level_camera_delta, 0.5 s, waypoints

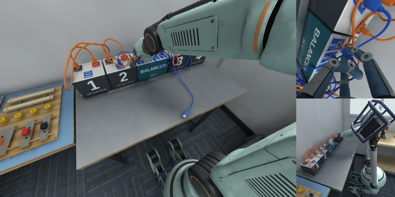R -43 281 491, -31 63 72, -28 -78 56, 21, tips 0 28 102, 13 3 149, -13 3 149. Base. Camera 448, 0 81 59, 100 0 0

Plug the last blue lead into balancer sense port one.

R498514499504500499485t500500499i480497491m520498491 B500500500
